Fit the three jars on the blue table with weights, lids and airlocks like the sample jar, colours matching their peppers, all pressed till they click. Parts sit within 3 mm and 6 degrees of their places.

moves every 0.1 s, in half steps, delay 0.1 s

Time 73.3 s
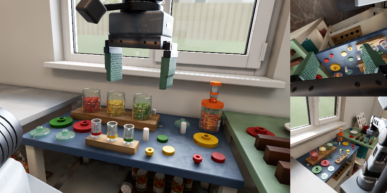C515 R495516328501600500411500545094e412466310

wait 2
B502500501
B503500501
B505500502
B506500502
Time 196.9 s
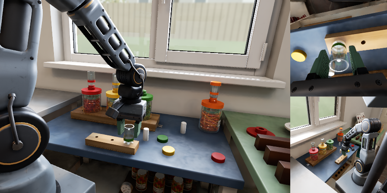C515 R488570383500600500403500525044e443465336

hold
hold
hold
R500496500
R500478500
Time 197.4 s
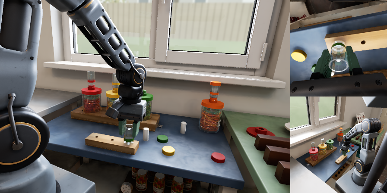C515 R488570383500600500403500525033e443465336

R500456500
R502428509
R505408520
R508404541
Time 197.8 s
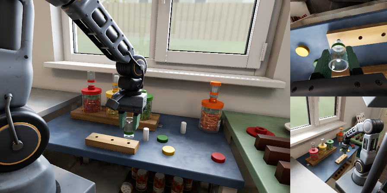C515 R488561383500600500403500524033e439464332

R511412563
R516428583
R517440593
R518450600
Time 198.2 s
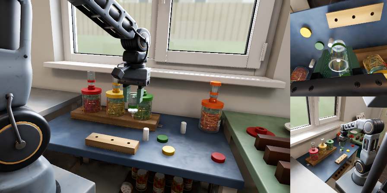C515 R490543395500600500403500524033e439465333

R518456603
R520458604
R518458603
R518460600
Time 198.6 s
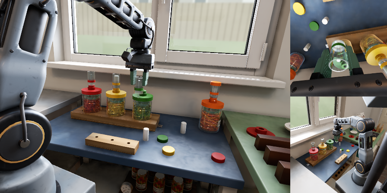C515 R494533416500600499403500524033e447468347

R517468590
R514488569
R508506544
R503510521
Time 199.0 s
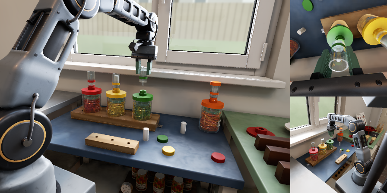C515 R497527434499600499403500524033e454475361

hold
hold
hold
R500514500
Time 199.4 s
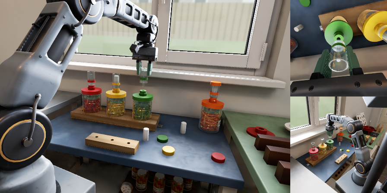C515 R498528437500600500403500524033e455477364

R500526500
R500528500
R500522500
R500522500
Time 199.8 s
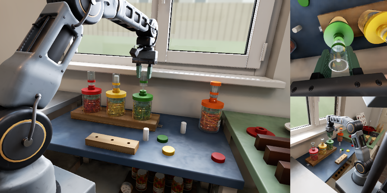C515 R498532437500600500403500524033e455477364

R500526500
R500526500
R500522500
R500528500
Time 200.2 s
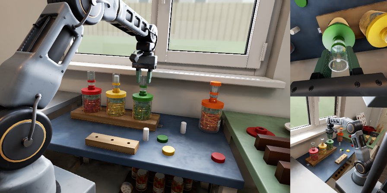C515 R498536437500600500403500524033e455477364

R500538500
hold
R501538501
hold
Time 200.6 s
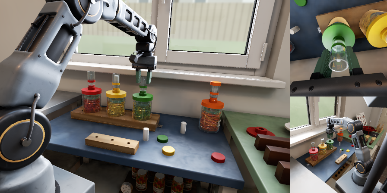C515 R498537437500600501403500524033e455477364

hold
R501520501497500500510
R501504501497500500509
R500500500499500501500
hold
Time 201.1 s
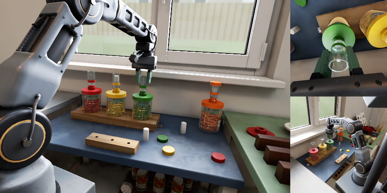C515 R498537437500600500403500524033e455477364

hold
R500496500
R501488501
R500476500
